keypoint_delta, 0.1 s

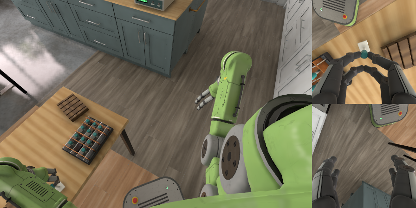R 277 619 398, 0 100 0, -99 0 -14, 126, tips 18 -74 147, 18 74 147, -18 74 147, -18 -74 147. L -469 753 67, 0 100 0, -84 0 -54, 11, tips 19 14 146, 18 -13 147, -18 -5 143, -18 5 143. Base. Camera 1592, 0 84 54, 100 0 0

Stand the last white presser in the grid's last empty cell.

R500500500 L502462504510501505490501494t500480491i500529485m500517491r500483491 B500500500
